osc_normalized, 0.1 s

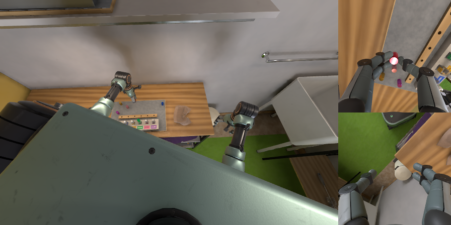R 453 -206 163, 0 0 -100, 32 95 0, 80, tips 0 -49 146, 12 48 146, -12 48 146. L 452 449 102, 1 0 -100, -76 -65 -1, 9, tips 0 15 145, 12 -11 147, -12 -12 147. Base. Head 22 64. Camera 108 24 865, 40 16 -90, 37 -93 0

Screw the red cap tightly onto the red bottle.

[0.000, 0.000, 0.000, 0.000, 0.000, 0.000, -0.27, 0.000, 0.000, 0.000, 0.000, 0.000, 0.000, 0.000, 0.000, 0.000, -0.056, 0.005, 0.092, 0.005, -0.002, 0.133, 1.00, 0.000, 0.000, 0.000, 0.000, 0.000, 0.000, 0.000, 0.000, 0.000, 0.000, 0.000, 0.000, 0.000, 0.000]
